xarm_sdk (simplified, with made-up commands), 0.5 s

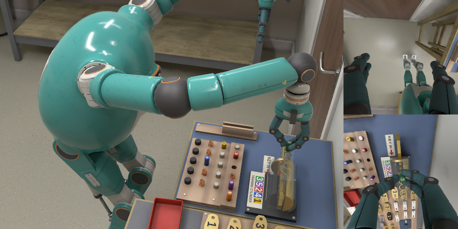R 605 -283 155, 4 -1 -100, 100 -3 4, 3, tips 0 -10 145, 12 10 146, -12 9 147. L 495 223 203, 0 0 -100, 0 -100 0, 126, tips 0 75 145, 12 -74 147, -12 -74 147. Base. Camera 492 -1180 974, -17 74 -65, 98 22 0
right.set_servo_cartesian([604.8, -283.3, 155.3, 177.4, 0.2, 88.5])
right.set_gripper_position(21)
right.move_thumb(0.0, -10.5, 145.0)
right.move_index(11.5, 10.1, 146.2)
right.move_middle(-11.5, 9.4, 146.6)
left.set_servo_cartesian([495.3, 223.1, 203.1, 180.0, 0.0, 0.1])
left.set_gripper_position(850)
left.move_thumb(0.0, 75.1, 145.4)
left.move_index(11.5, -74.1, 146.5)
left.move_middle(-11.5, -74.1, 146.5)
base.move(0.0, 0.0, 0.0)

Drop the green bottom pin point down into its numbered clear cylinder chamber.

right.set_servo_cartesian([604.8, -283.2, 150.9, 177.4, 0.2, 88.5])
right.set_gripper_position(0)
right.move_thumb(0.0, -4.2, 142.5)
right.move_index(11.5, 6.0, 144.3)
right.move_middle(-11.5, 4.2, 144.7)
